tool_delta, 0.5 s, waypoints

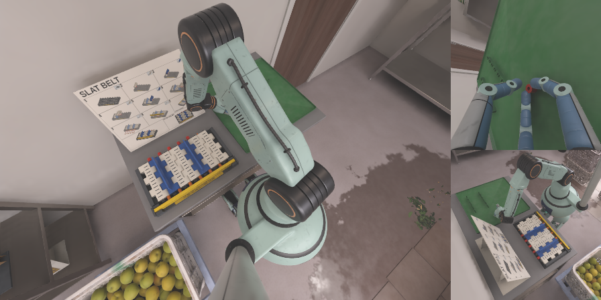R 52 652 527, 73 58 37, -52 82 -25, 17, tips 0 -16 146, 15 9 147, -14 8 147. Base. Head -34 68. Camera 1481, 0 92 38, 100 0 0

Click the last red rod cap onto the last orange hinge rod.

R500500500500500500496t500508500i501500500m500500499 B500500500 E501500
